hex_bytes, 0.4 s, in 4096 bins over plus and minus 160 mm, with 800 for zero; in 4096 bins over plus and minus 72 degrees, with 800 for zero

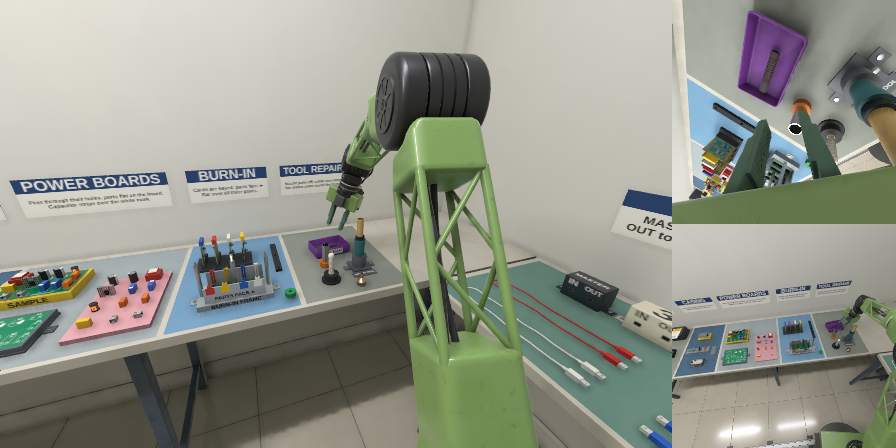R -6 356 862, -30 95 8, 85 31 -43, 36. Base. Head -10 22. Camera 1248, 0 37 93, 100 0 0

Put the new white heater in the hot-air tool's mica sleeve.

5D88C17897D68BB66A9F4800800800800800
